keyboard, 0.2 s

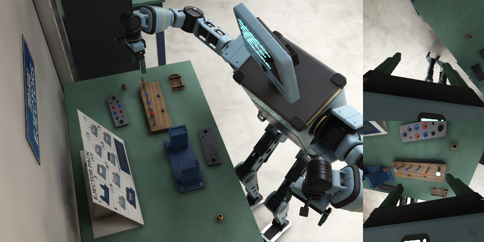R -210 1301 1396, 9 96 -25, -45 26 86, 110. L 373 1233 643, 1 100 0, -74 0 67, 110. Base. Camera 1510, -1 77 64, 100 1 0

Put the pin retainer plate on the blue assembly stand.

R> a14 f19 s17 i1 q2
